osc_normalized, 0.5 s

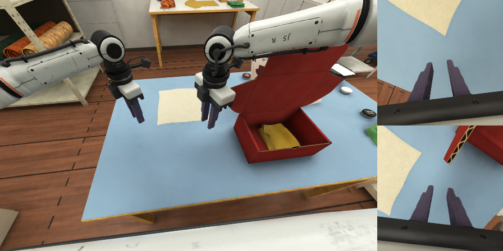R 460 -109 106, 0 0 -100, -92 -40 0, 31. L 528 156 86, -1 0 -100, -79 -61 0, 32. Base. Head -6 52. Camera 145 -7 492, 62 -6 -78, -10 -100 0

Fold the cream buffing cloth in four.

[0.299, 0.026, -0.163, 0.005, -0.003, -0.334, 0.59, 0.127, -0.248, -0.101, 0.000, -0.007, -0.510, 0.58, 0.000, 0.000, 0.000, 0.000, 0.000]
